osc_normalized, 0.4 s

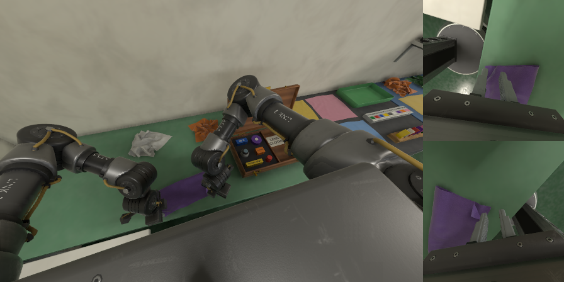R 278 -89 45, 0 0 -100, -72 -70 0, 24. L 270 156 45, 0 -1 -100, 100 -1 0, 24. Base. Camera 119 -21 709, 54 -17 -83, -29 -96 0

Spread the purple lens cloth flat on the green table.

[0.048, 0.055, 0.006, -0.016, 0.020, 0.042, 0.86, 0.026, -0.014, 0.000, 0.007, 0.027, -0.043, 0.85, 0.000, 0.000, 0.000]
